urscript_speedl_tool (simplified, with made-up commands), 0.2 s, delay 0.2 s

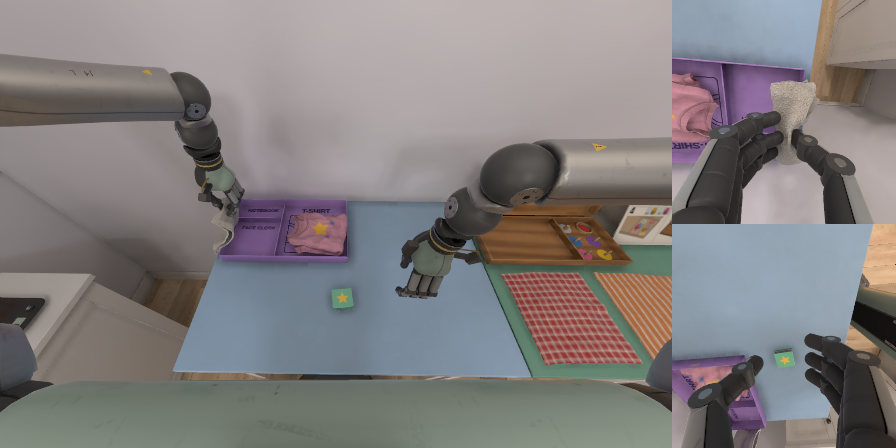R 168 487 228, -18 98 0, -2 0 -100, 47, tips 0 -33 145, 23 32 147, 0 32 146, -23 32 147. L -318 478 444, -12 99 0, -99 -12 1, 5, tips 0 15 148, 23 -13 146, 0 -8 144, -23 -13 146. Base. Head 0 52. Camera 1451, 0 79 62, 100 0 0

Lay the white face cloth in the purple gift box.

right: speedl(in_tool([0.000, 0.000, 0.000, 0.00, 0.00, 0.00]), a=5)
right: rq_move(159)
right: set_thumb([0.000, 0.000, 0.000])
right: set_index([0.000, 0.000, 0.000])
right: set_middle([0.000, 0.000, 0.000])
right: set_ring([0.000, 0.000, 0.000])
left: speedl(in_tool([0.003, -0.075, 0.038, -0.03, 0.02, 0.00]), a=5)
left: rq_move(255)
left: set_thumb([0.000, 0.000, 0.000])
left: set_index([0.000, 0.000, 0.000])
left: set_middle([0.000, 0.000, 0.000])
left: set_ring([0.000, 0.000, 0.000])
set_base([0.000, 0.000, 0.00])
set_head([0.00, 0.00])
